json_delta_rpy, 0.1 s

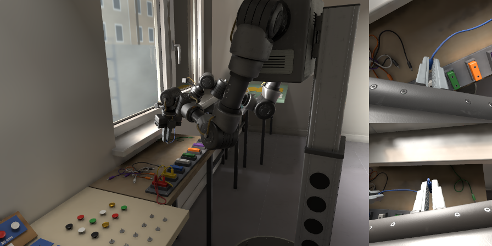R 555 -55 939, 64 23 -73, 37 -93 3, 8. L 514 125 850, 25 -9 -96, -48 -88 -4, 8. Base. Camera -160 1006 1235, 52 -81 -27, -84 -54 -2

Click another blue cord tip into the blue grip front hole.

{"right": {"position": {"x": -10.8, "y": -3.4, "z": -4.0}, "rotation": {"roll": 0.6, "pitch": -0.4, "yaw": 0.5}, "grip": 0.00}, "left": {"position": {"x": -9.9, "y": -2.6, "z": 8.8}, "rotation": {"roll": -1.7, "pitch": -3.4, "yaw": 1.0}, "grip": 0.00}}
